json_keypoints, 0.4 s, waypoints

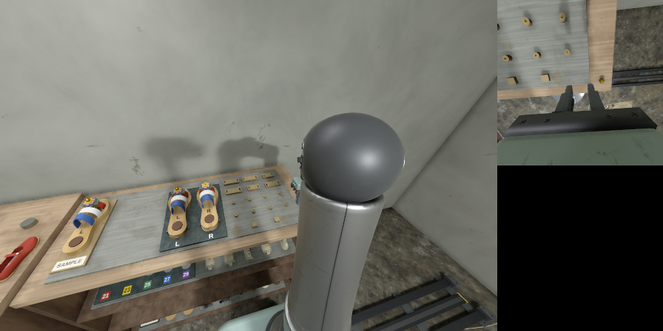R 399 -189 108, 0 0 -100, 1 -100 0, 29. Base. Camera 17 129 625, 77 -19 -60, -24 -97 0
{"arm": {"points": [399.2, -189.5, 228.0, 399.0, -164.8, 108.1, 399.4, -213.3, 107.9]}, "base": [0.0, 0.0, 0.000]}

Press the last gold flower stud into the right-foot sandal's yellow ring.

{"arm": {"points": [375.5, -248.0, 187.5, 375.3, -223.8, 67.5, 375.6, -272.4, 67.5]}}
